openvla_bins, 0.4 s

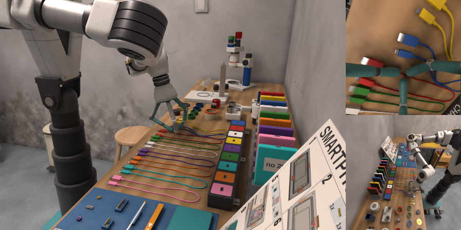R 15 80 965, 26 93 26, 90 -13 -41, 12, tips 0 -13 168, 11 6 167, -11 6 167. Base. Camera 409, -1 -93 -36

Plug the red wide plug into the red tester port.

126 135 124 128 128 128 19 128 128 128 128 128 128 128 128 128 128 128 128
